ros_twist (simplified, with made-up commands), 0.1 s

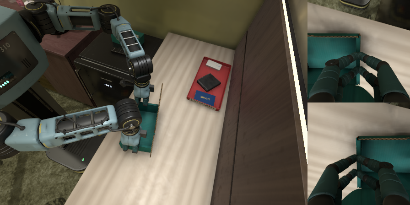R 591 -22 941, 2 -6 -100, -22 97 -7, 0, tips 19 -8 131, 19 3 126, -19 2 126, -19 -10 131. L 545 174 943, 1 0 -100, -22 97 -1, 0, tips 19 3 130, 19 -6 130, -19 -5 130, -19 5 131. Base. Camera 711 -171 1534, -17 51 -84, 93 37 4

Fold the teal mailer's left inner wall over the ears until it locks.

right_twist: {linear: {x: 0.006, y: 0.016, z: 0.087}, angular: {x: 0.02, y: -0.04, z: 0.01}}
right_gripper: {position: 0.000}
right_thumb: {thumb_x: 0.001, thumb_y: 0.022, thumb_z: -0.010}
right_index: {index_x: 0.000, index_y: -0.021, index_z: -0.007}
right_middle: {middle_x: 0.000, middle_y: -0.016, middle_z: -0.007}
right_ring: {ring_x: 0.000, ring_y: 0.017, ring_z: -0.013}
left_twist: {linear: {x: 0.007, y: -0.006, z: 0.017}, angular: {x: -0.04, y: -0.05, z: -0.01}}
left_gripper: {position: 0.000}
left_thumb: {thumb_x: 0.000, thumb_y: 0.000, thumb_z: 0.000}
left_index: {index_x: 0.000, index_y: 0.000, index_z: 0.000}
left_middle: {middle_x: 0.000, middle_y: 0.000, middle_z: 0.000}
left_ring: {ring_x: 0.000, ring_y: 0.000, ring_z: 0.000}
cmd_vel: {linear: {x: 0.000, y: 0.000}, angular: {z: 0.00}}
